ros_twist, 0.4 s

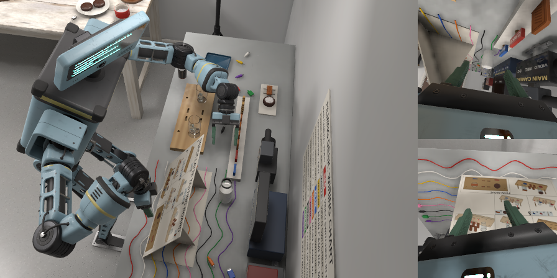R 390 -365 235, 13 2 -99, -25 97 -1, 72. L 608 7 141, 7 -74 -67, 99 10 0, 78. Base. Camera 658 -980 1492, -7 59 -80, 99 15 2

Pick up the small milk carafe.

right_twist: {linear: {x: 0.000, y: 0.000, z: 0.000}, angular: {x: 0.00, y: 0.00, z: 0.00}}
right_gripper: {position: 0.072}
left_twist: {linear: {x: 0.000, y: 0.000, z: 0.000}, angular: {x: 0.00, y: 0.00, z: 0.00}}
left_gripper: {position: 0.078}
cmd_vel: {linear: {x: 0.036, y: -0.158}, angular: {z: 0.000}}
